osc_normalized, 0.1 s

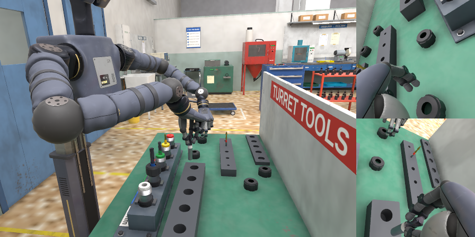R 471 -75 184, 0 0 -100, 41 91 0, 7, tips 16 34 124, 24 56 126, 5 55 125, -10 43 56, -22 42 51. L 441 345 53, 0 0 -100, -34 94 0, 66, tips 15 -6 124, 24 -87 125, 7 -87 126, -10 -40 66, -21 -39 60. Base. Camera 646 -811 494, -27 92 -29, 96 27 -4

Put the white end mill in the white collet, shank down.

[-0.058, -0.130, 0.023, -0.001, 0.001, 0.012, 1.00, 0.000, 0.000, 0.000, 0.000, 0.000, 0.000, 0.000, 0.000, 0.000, 0.000, 0.000, 0.000, 0.000, 0.000, 0.000, 0.000, 0.000, 0.000, 0.000, 0.000, 0.000, -0.38, 0.000, 0.000, 0.000, 0.000, 0.000, 0.000, 0.000, 0.000, 0.000, 0.000, 0.000, 0.000, 0.000, 0.000, 0.000, 0.000, 0.000, 0.000]
